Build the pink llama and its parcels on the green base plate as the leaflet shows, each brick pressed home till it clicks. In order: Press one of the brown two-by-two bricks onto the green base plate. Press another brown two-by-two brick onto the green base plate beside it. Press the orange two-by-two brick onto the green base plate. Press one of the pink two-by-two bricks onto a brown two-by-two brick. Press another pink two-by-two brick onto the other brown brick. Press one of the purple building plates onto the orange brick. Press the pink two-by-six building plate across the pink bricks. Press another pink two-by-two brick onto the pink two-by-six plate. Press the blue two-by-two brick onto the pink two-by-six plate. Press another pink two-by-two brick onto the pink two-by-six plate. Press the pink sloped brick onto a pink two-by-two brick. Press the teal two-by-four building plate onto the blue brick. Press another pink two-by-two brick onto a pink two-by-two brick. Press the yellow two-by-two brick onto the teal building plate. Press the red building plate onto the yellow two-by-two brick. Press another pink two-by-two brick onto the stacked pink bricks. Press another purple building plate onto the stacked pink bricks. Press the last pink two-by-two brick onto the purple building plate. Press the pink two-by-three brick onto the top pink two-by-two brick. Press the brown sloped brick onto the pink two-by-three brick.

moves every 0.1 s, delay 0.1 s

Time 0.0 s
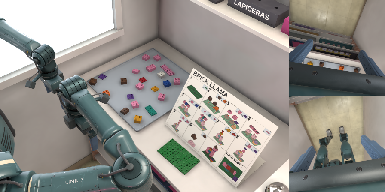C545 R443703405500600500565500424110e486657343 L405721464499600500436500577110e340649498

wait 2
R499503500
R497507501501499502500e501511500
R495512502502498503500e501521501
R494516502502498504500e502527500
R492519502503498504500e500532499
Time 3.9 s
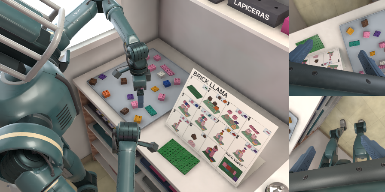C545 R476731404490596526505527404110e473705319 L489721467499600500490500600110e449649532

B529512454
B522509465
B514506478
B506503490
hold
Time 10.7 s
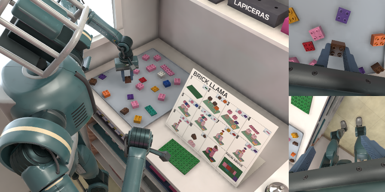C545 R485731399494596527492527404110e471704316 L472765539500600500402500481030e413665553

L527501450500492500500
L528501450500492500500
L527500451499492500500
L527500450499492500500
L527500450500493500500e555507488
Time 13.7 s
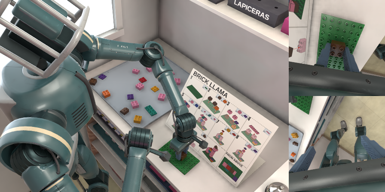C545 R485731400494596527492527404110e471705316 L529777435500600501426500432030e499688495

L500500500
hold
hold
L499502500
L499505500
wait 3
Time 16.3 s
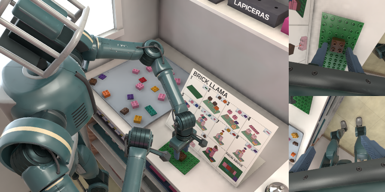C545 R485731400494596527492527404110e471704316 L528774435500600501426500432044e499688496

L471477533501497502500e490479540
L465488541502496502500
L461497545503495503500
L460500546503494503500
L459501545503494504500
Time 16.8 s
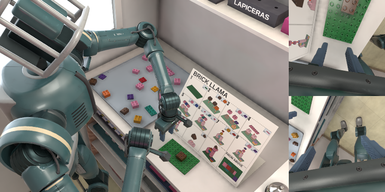C545 R485731400494596527492527404110e471704316 L512765454497600503431500428044e493679515

L460501544503495504500
L460501545503495504500
L460500545503494503500
L460500545503494504500
L460500545503494504500e459490531
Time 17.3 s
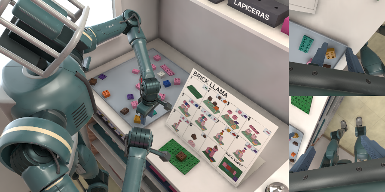C545 R485731400494596527492527404110e471704316 L489765480490599508439500420044e472676539

L460501545503494504500
L460500544503494504500
L459501545503494504500
L459500545502494504500
L460500545502494504500
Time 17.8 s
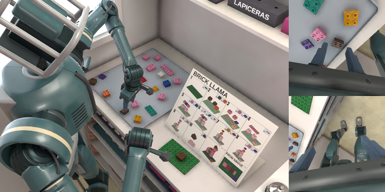C545 R485731400494596527492527404110e471704316 L470765501483598510447500415044e451672550

L460500545502495504500
L459500544502495504500
L459500544502494504500
L459500545503494504500
L460500545503494504500
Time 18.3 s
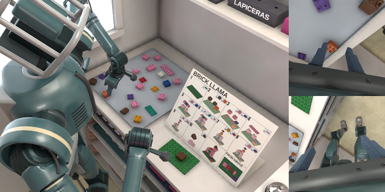C545 R485731400494596527492527404110e471704316 L449765523476596511457499410044e420665554

L461500545502494503500
L461501544501494503500
L460503543501495503500
L464507539502497503500
L474510529501498502500
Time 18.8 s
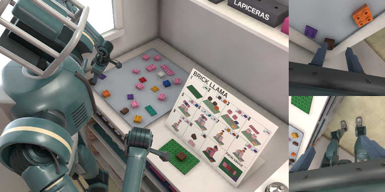C545 R485731400494596527492527404110e471704316 L429766546469595511466500406044e400656549

L485512517
L495508507
L499503502
Le497503499
hold
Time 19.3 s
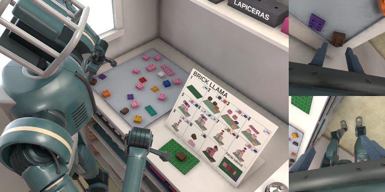C545 R485731400494596527492527404110e471704316 L423770553468594511467500406044e400655549

hold
L500506499
L500512499
L500515500e518504507
L500515500e521503507
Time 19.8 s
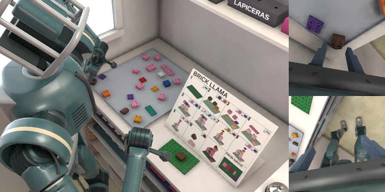C545 R485731400494596527492527404110e471704316 L423774552468594511467500406044e403657550

L500511500e517502505
L500506500e512501503
hold
hold
hold
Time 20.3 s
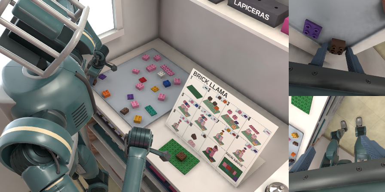C545 R485731400494596527492527404110e471704316 L423777552468594511467500406044e408657551

L500500500500500500460
L500500500500500500460
L500500500500500500461
hold
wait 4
L500492500
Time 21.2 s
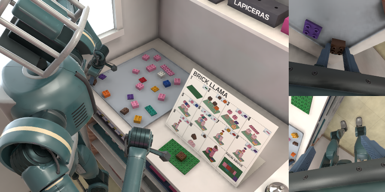C545 R485731400494596527492527404110e471704316 L423777552468594511467500406030e408657551

L502482498
L509473488
L519470477500501500500
L530477467500504500500
L537487460500505501500e517514507
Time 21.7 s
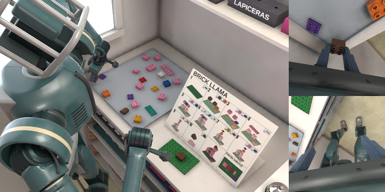C545 R485731400494596527492527404110e471704316 L427767548468594511466500406030e403653549

L540496456500506501500
L540500456500506500500
L539502456500507500500
L539503457500506500500
L540502456500506500500
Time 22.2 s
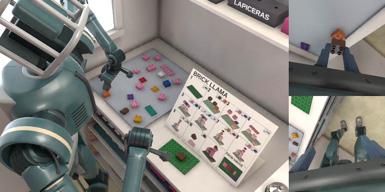C545 R485731400494596527492527404110e471704316 L448764524469594516455500411030e426666554

L540502456500506499500
L539502456499506499500
L539502457499506500500
L540501456499506500500e559518477
L539501456500506500500
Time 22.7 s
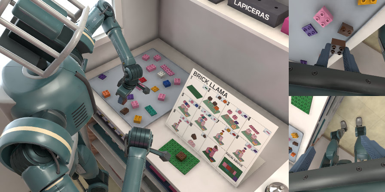C545 R485731400494596527492527404110e471704316 L467765504471594518447500415030e449676550

L539501456500507500500
L538502457500507500500
L540502456500506500500
L539502456500506499500
L539501456499506499500
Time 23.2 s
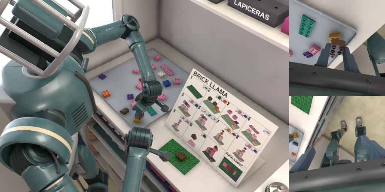C545 R485731400494596527492527404110e471704316 L487766481473594522437500422030e476684533

L539501456499506500500
L539502457500506500500e530504455
L538504457500507500500
L537507459500506499500
L534511462499504499500
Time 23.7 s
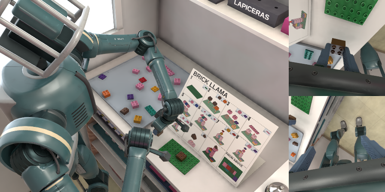C545 R485731400494596527492527404110e471704316 L507767459475594525429500430030e493688510

L524515473
L513515486500501499500
L505510496
hold
L500501500
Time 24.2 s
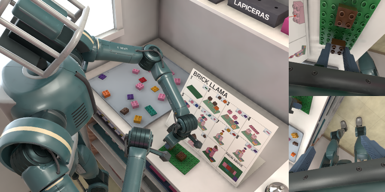C545 R485731400494596527492527404110e471704316 L518773447477594525426500433030e498692494

hold
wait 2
L500503500
L501506500
L501506500
hold
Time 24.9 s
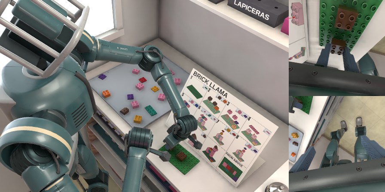C545 R485731400494596527492527404110e471704316 L518775447477594525426500433030e498693493

hold
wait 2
L499502501
L499504501
hold
hold
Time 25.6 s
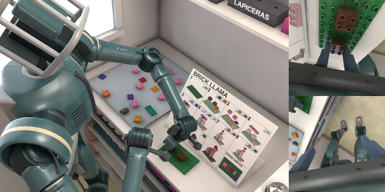C545 R485731400494596527492527404110e471704316 L518776447477594525426500433030e497693493

hold
L500500500
L500498500
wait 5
L500502499
L501504499
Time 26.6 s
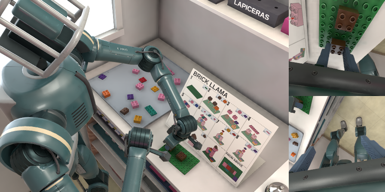C545 R485731400494596527492527404110e471704316 L518776447477594525426500432030e497693493

hold
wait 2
L500505500
L499508501
L499510501
L499510501499500500500
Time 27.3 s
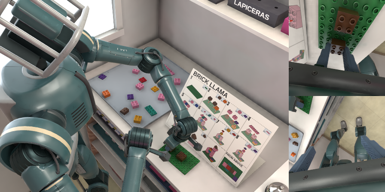C545 R485731400494596527492527404110e471704316 L518777447477594526426501433030e497694492

L499511501
hold
hold
L499506501
L499501501499500500514
L499500501
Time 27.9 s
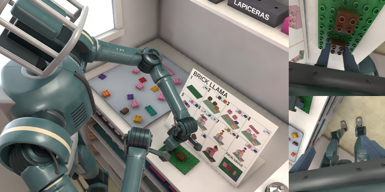C545 R485731400494596527492527404110e471705316 L518777447477594525426500433030e497694492

hold
hold
L500499500
L500492500
L499483501
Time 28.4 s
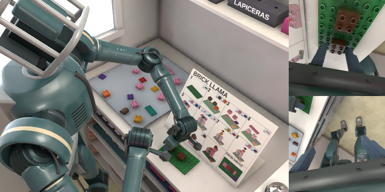C545 R485731399494596527492527404110e471704316 L518777447477594525426500433044e497694493

L492474508
L484470518500501499500
L474477530499502499500
L467488538498502498500
L463497542498503498500
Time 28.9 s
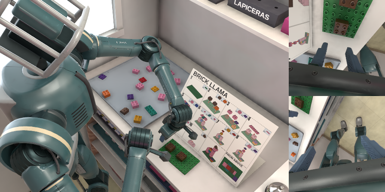C545 R485731400494596527492527404110e471704316 L512765454479595524425500434044e496687505

L462500541497503498500
L462501541497503498500
L462501542497503498500
L462502541497504498500
L462502541497504498500
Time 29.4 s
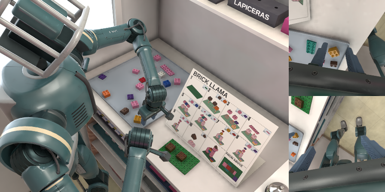C545 R485731400494596527492527404110e471704316 L492764475485597520422500438044e480683531

L462501541497503498500
L462501542498503499500
L462501542498503499500
L463501542497504498500
L462501541497504498500
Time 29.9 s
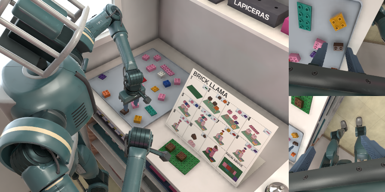C545 R485731400494596527492527404110e471704316 L473765496489598515418500443044e452676549

L462501541497503498500
L461501542497503498500
L462502542497503498500e434471497
L463505541497503498500
L466508537497502499500
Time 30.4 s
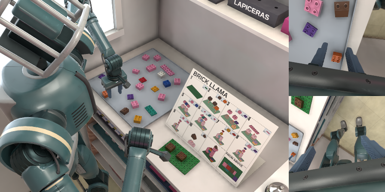C545 R485731400494596527492527404110e471704316 L451766519494599509415500448044e412659552

L475511527499502500500
L486512515
L495509507
hold
hold
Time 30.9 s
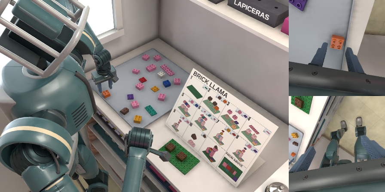C545 R485731400494596527492527404110e471704316 L443770529495600507413500450044e407656551

hold
L500505499
L501511499
L501514500
L501514501
L500511500
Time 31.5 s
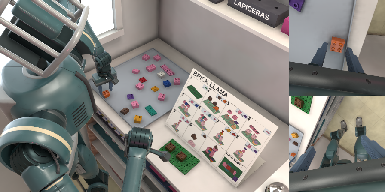C545 R485731400494596527492527404110e471704316 L443774529495600508413500450044e411658552

L500506500e508501502
Le505499501
hold
hold
L500501500500500500460
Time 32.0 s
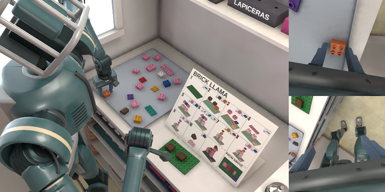C545 R485731400494596527492527404110e471704316 L443777529495600508414500450044e415660553

L500500500500500500460
L500500500500500500460
hold
hold
hold
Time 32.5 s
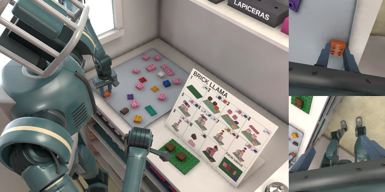C545 R485731400494596527492527404110e471704316 L443777529495600508414500450030e415660553

L500492500
L501483499
L506470493500499500500
L513463486
L524468476500499500500
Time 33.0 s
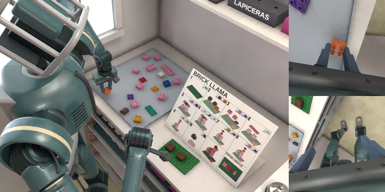C545 R485731400494596527492527404110e471704316 L445766526495600508414500449030e408655551

L533478467500498500500
L540490462500497500500
L540497461
L541500460499498500500
L540501460499497499500
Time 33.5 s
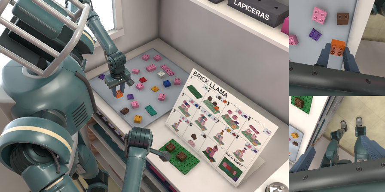C545 R485731400494596527492527404110e471704316 L462761510495600508415500447030e422663554

L540502460500497499500
L540502460500498499500
L539502460500498500500
L539501459499497500500e556516477
L537501458499497500500
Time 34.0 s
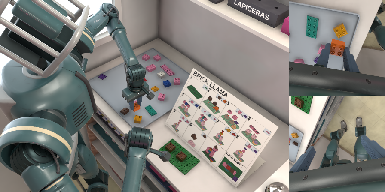C545 R485731400494596527492527404110e471704316 L484762487495600507419500442030e458678546

L536501457500498500500
L535502456500498500500
L534501455500497499500
L532501455
L531501454499498500500
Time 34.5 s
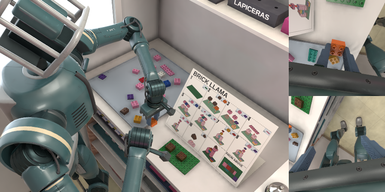C545 R485731400494596527492527404110e471705316 L502762465495600507421500439030e481685528

L531502454499497500500
L530502454
L530501453500498499500
L530501453500498499500
L530504454500497500500
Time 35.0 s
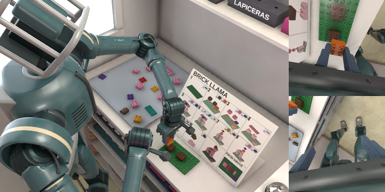C545 R485731400494596527492527404110e471705316 L517763443494600507424500435030e493689510

L530507455
L527514458499498499500
L523521464499498499500
L516523477
L508519490500500499500
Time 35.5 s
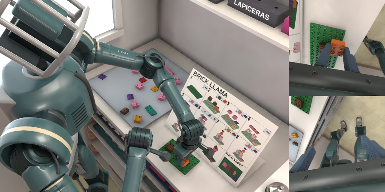C545 R485731400494596527492527404110e471705316 L530770422493600506426499432030e499693484

L503512498
hold
hold
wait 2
L499504501
L499507500501500501500
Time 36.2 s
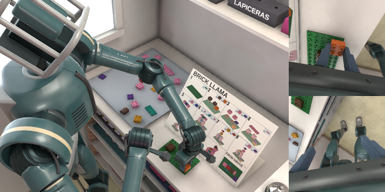C545 R485731400494596527492527404110e471705316 L531774420494600506426500433030e498696478

L500506500
L500502500
hold
hold
hold
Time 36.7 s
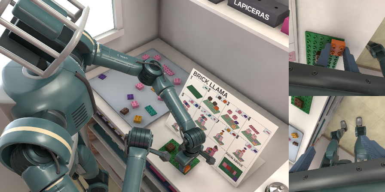C545 R485731400494596527492527404110e471705316 L531776420493600507426500433030e498697477

L500503500
L500506500
L500508500
L500510501
L500512501
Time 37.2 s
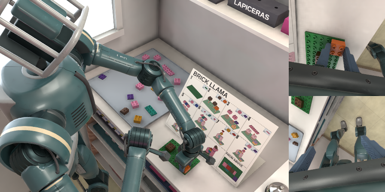C545 R485731400494596527492527404110e471704316 L531777420494600507426500433030e498697477

L500515501
hold
hold
hold
hold
L499505501
